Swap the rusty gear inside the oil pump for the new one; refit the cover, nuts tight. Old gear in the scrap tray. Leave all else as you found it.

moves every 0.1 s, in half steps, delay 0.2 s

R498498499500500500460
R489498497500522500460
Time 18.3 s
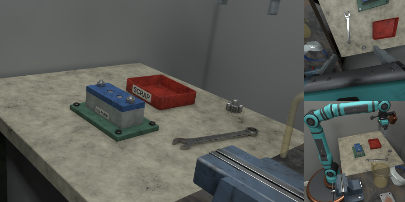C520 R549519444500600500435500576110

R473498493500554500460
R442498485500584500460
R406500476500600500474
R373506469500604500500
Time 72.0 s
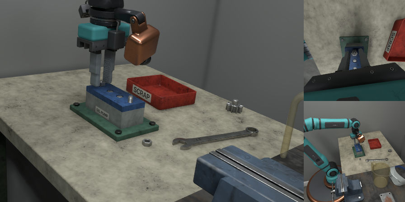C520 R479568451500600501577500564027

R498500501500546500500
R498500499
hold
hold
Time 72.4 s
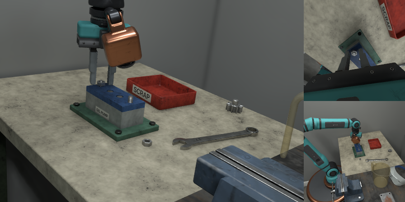C520 R479568451500600500597500525027

hold
R499498498500482500473
R499498498500462500500
R499498498500424500500
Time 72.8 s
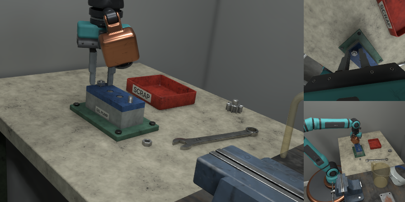C520 R479568451500600500597500522027

R498498499500392500500
R498498499500370500500
R498498499500360500500
R498498499500358500500
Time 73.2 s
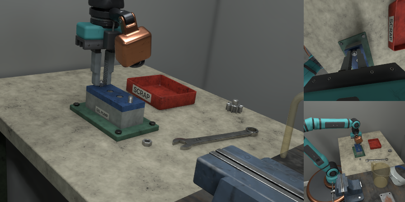C520 R479568451500600500578500562016

R498498499500358500500
R498498499500360500500
R498498499500360500500
R498498499500358500500
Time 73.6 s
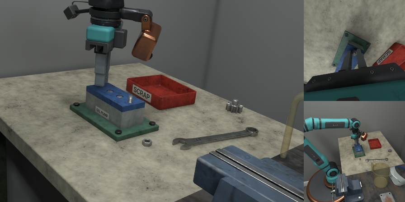C520 R479568451500600500507500600016

R498498499500358500500
R498498499500358500500
R498498499500360500500
R498498499500360500500
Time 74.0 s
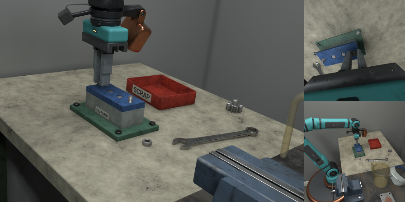C520 R479568451500600500432500573016

R499498498501358502500
R499498498501358502500
R499498498500358500500
R499498498500360500500
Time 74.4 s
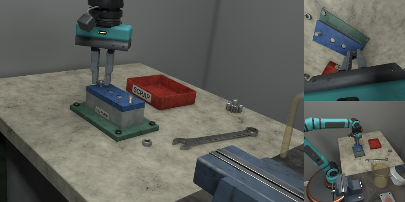C520 R479568452500600500400500500016

R499498498500358500500
R499498498500358500500
R499498498500358500500
R499498498500360500500
